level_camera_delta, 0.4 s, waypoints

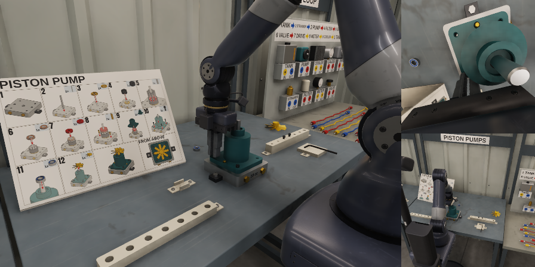R 41 293 657, -1 100 0, 68 0 -73, 9. Base. Camera 352, 0 34 94, 100 -1 0

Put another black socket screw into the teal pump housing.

R500503500500500499491 B500500500
